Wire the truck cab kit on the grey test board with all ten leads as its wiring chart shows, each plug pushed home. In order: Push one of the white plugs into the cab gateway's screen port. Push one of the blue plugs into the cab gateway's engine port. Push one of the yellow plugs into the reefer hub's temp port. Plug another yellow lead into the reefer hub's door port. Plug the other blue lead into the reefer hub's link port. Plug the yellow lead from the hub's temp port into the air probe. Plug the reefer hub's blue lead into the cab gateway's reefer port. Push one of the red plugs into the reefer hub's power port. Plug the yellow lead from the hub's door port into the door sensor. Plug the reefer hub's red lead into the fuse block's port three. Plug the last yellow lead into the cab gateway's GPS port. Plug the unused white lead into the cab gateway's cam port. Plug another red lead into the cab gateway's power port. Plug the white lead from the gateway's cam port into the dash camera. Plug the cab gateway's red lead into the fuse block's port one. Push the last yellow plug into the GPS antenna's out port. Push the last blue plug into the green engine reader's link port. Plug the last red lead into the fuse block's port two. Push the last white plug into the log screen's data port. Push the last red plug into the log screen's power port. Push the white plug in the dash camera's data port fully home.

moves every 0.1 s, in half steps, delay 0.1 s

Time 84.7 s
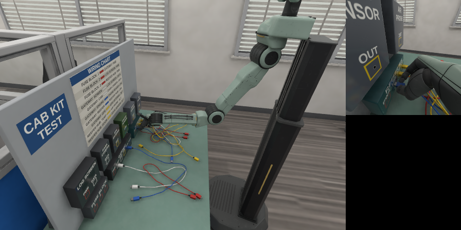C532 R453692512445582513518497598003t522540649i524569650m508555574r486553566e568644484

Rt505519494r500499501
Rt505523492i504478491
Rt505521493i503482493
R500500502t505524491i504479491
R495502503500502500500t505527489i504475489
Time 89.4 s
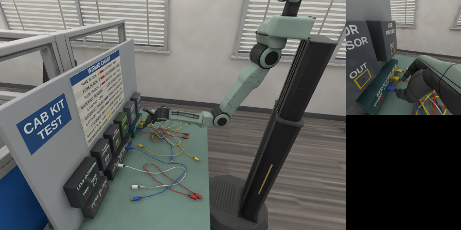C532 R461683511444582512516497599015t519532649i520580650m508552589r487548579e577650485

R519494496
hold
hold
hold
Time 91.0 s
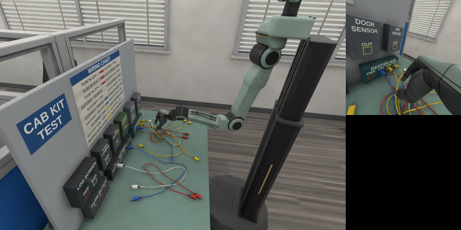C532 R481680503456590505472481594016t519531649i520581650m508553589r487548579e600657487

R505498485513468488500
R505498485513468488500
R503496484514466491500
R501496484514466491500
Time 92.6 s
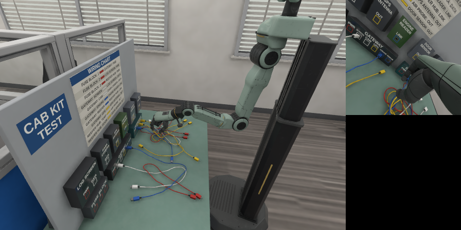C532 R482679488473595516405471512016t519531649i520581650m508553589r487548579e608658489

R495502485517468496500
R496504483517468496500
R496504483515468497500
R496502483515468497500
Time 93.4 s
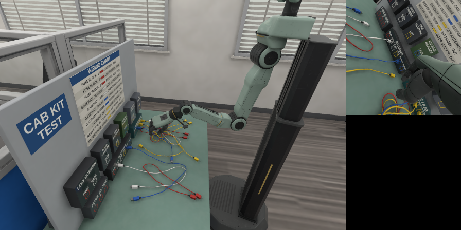C532 R479680481467590527411480458016t519531649i520581650m508553589r487548579e605658489

R491506486517468498500
R489506483517468498500
R487508483515468499500
R487508485515468499500
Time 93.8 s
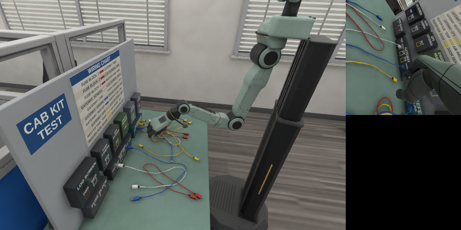C532 R476682478461587530425488435016t519531649i520581650m508553589r487548579e602657489

R488508487516468500500
R486506489514468501500
R480508489512472503500
R473510494510478502500
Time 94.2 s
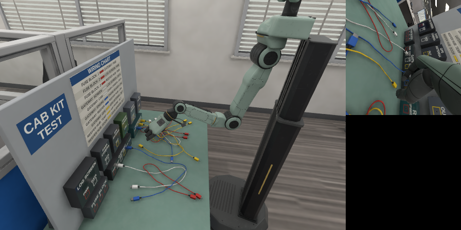C532 R473683475453583530443497418016t519531649i520581650m508553589r487548579e597657489

R464512498506486499500
R460514504
R474508505
R492502500
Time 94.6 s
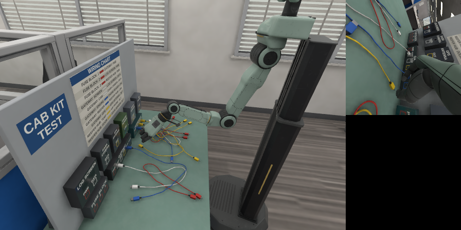C532 R465686475451582529450501413016t519531649i520581650m508553589r487548579e589654489

hold
hold
hold
hold
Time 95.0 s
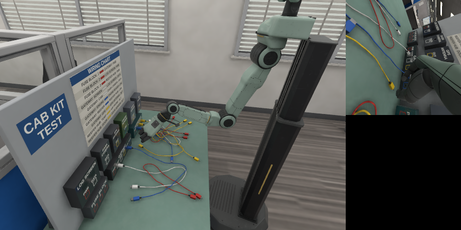C532 R465686475451582529450500413016t519531649i520581650m508553589r487548579e588654489

R475524501500510500500
R454548502500520500500
R463554500500516500500
R484550500
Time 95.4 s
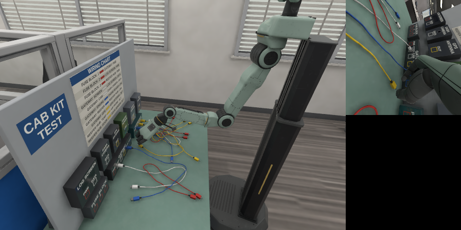C532 R459693475454582533442500418016t519531649i520581650m508553589r487548579e585653489

R496540501500502502500
R502528500
R502514498
hold
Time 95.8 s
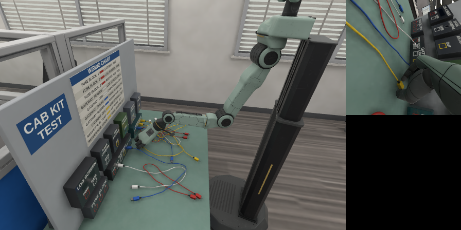C532 R458700475454582534441500419016t519531649i520580650m508553589r487548579e584653488

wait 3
Rt501501500i500501500
hold
Ri500502500
hold
Rt501503500i500500501
Rt500506500i500497500
Ri500496500
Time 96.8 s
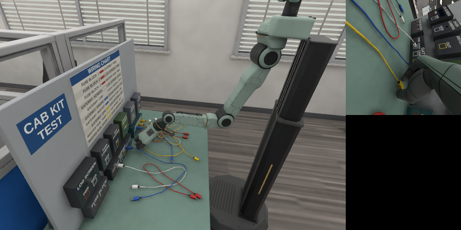C532 R458700475454582534441500419015t519532649i520580650m508553589r487548579e584653488

Rt500505500i501494500
Rt501505500
Rt500504500i501494500
R502506502t500504500i501492500
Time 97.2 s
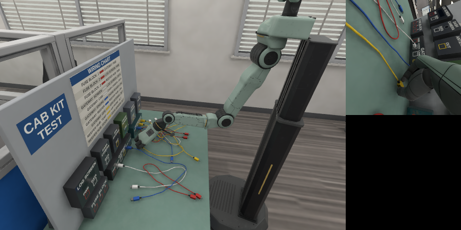C532 R457700475453582533441499419006t519539649i520577651m508553589r487548579e584653488

Rt500504500i501492499
Rt500504500i501491499
Rt500501499i501494498
Rt501514495i503481494m500500498r500500499
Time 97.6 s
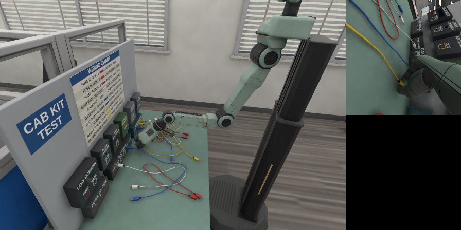C532 R457700475453582533441499419002t519542649i521574651m508553589r487548579e584653488

Rt503528488i506468486m500499496r500500496
Rt505538482i508460480
Rm500500496r500500496
Rm500500496r500500497
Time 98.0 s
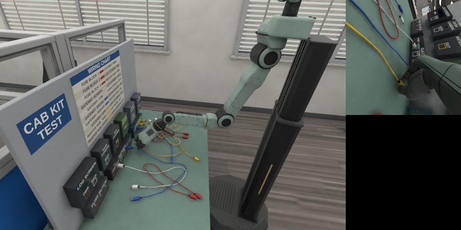C532 R457700475453582533441499419000t519544648i521572651m508552586r487548576e584653488

Rm500500496r500500497
Rm500500496r500501497
R503504503
R506486501m500500496r500501497
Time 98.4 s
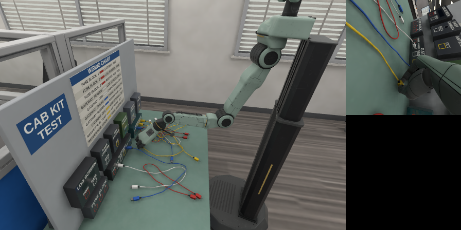C532 R457700475453582533441499419000t518544648i521572651m508552581r487549572e584653488

R512466503
R526444510500496500500t506532486i507464483m500500497r500501497
R545436520500494500500t506528488i506467485m500501498
R559434531500490498500t507532486i507464483r500501498
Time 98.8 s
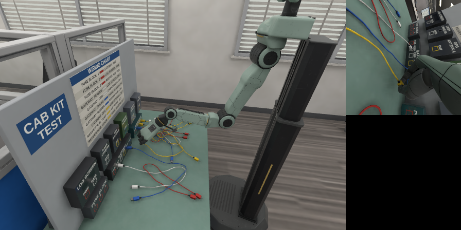C532 R462691476453582532443499418000t518544648i521572651m508552577r487550569e587654489

R569436542500486498500t507535483i508461480m500501499r500502499
R568438554500484498500m500501499
R562440565500482498500
R544446579500480498500
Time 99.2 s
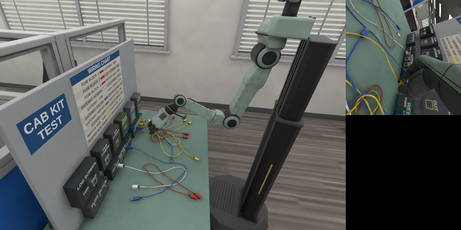C532 R477677486449582527452499412000t519544648i521572651m508554576r486552567e596656492

R527452592500478498500
R511456601500476498500
R500458604500476498500
R491460605500476498500
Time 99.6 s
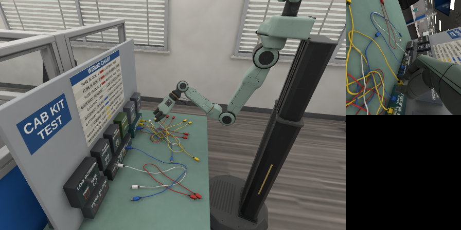C532 R482666506445582518469499405000t519544648i521572651m508554576r486552567e593655499

R482464600500476498500
R461472584500480498500
R441482563502488498500
R435496537502494498500
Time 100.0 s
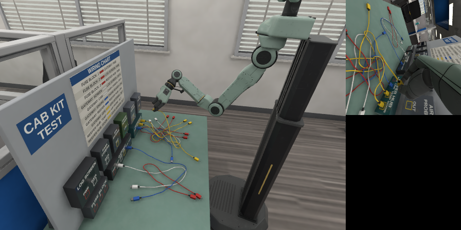C532 R475659525443582508485499401000t519544648i521572651m508554576r486552567e579648513

R437504517
R447506507
R462506504
R479504502
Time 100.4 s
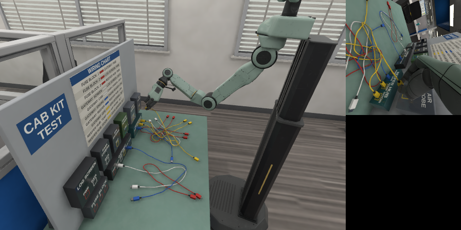C532 R463660529444582508487500401000t519544648i521572651m508554576r486552567e567640518

hold
Rt507533486i507463483
Rt506526490i505470488m500500499r500500499
Rt506519493i504477491m500501498r500501498
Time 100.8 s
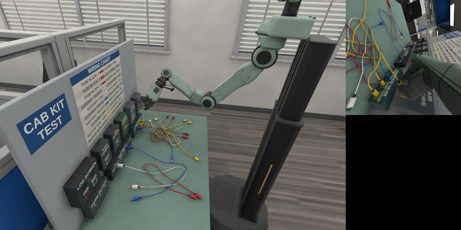C532 R461661529443582508486500401000t519544648i522572651m508554576r486552567e566639519

R500500502t505516495i502480493m500500499r500500499
hold
Ri502481493m500499501r500499501
hold
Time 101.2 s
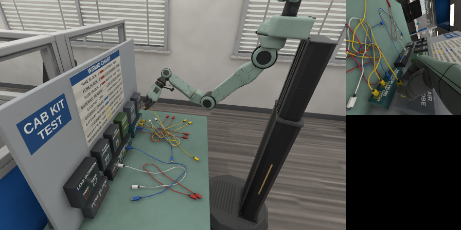C532 R461661530443582508486500401002t522542649i521571651m508554574r487552566e566639519

Rt502519494
hold
hold
hold
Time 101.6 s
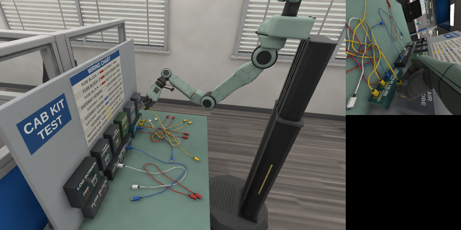C532 R461661529443582508486500401001t522542649i521571651m508554575r487552567e566639519

hold
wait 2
R489498502500494500500
R479496504500488502500
R481496502
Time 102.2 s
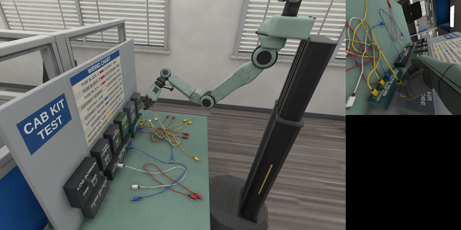C532 R459660530443582506489500401001t522542649i521571651m508554575r487552567e564638519

R487500501t501519493
R492500500
R492498500
R489498502
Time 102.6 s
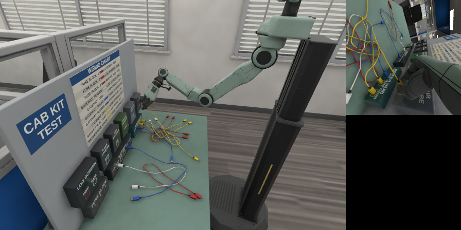C532 R457660530442582505491500400001t521542649i521571651m508554575r487552567e561635521

R487500501
R492500500
Rt501522492i504477491m500500501
Rt501525490i505474489
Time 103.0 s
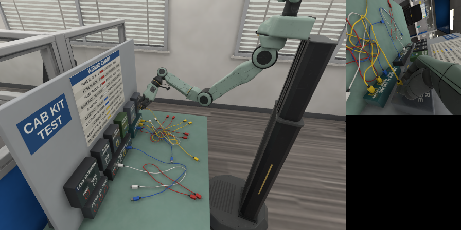C532 R455660530442582505491500400001t522542648i521571651m508554575r487552567e560634521

Rt502529488i506470487
Rt502533486i505467485
Rt503536484i504463482
Rt504537482i507462481
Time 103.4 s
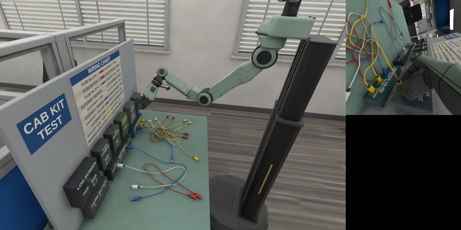C532 R455660530442582505491500400001t521543648i521571651m508554576r487552567e560634521

R498500500i507462481
R498500500500498500500
hold
hold
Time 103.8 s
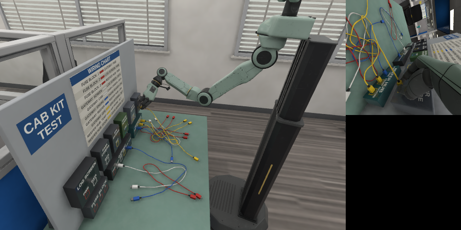C532 R455660530442582505492500400000t521543648i522571651m508554576r487552567e560634521

hold
R494500501500492500500
R489502504500484500500
R487502505500484500500
R485504505500486500500
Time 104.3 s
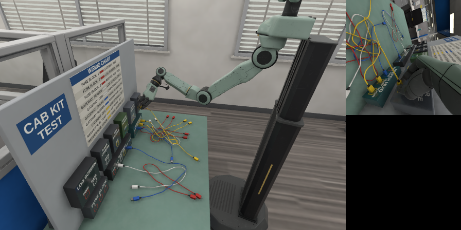C532 R454660531442582502498500400000t522543648i522571651m508554576r487552567e558631523

R481504502500490500500
R479504502
R479504502
R479506502t500535484i507461480
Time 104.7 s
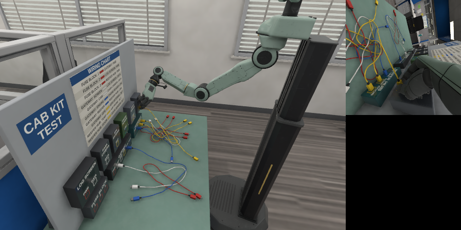C532 R453660531443582497505500400000t523544648i522572651m508554576r487552567e554627525

R479506502
hold
hold
R492504498500510502500
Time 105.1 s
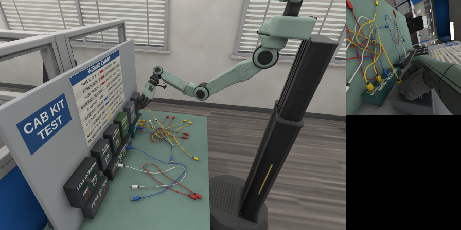C532 R452660531443582497505500400000t524544648i522572651m508554576r487552567e553626525

R503502495500518502500
R503500495t502535484
R501500496500504500500
hold
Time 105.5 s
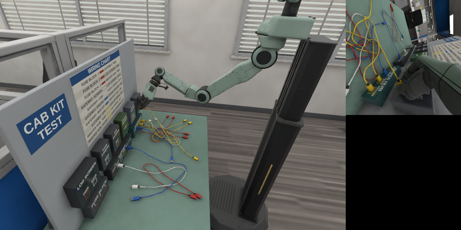C532 R453660531443582502497500400000t522543648i522571651m508554576r487552567e557631523

hold
hold
Rt502519493i503479492
Rt500501500i500500501
Rt500499500i500501500
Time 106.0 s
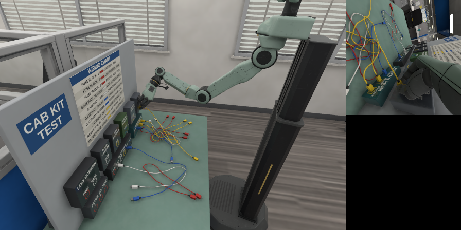C532 R453660531443582502496500400001t521543648i521571651m508554576r487552567e557631523

hold
Rt500500499i500500499
Ri500501499
Rt500497499i500505499m500500501r500500501
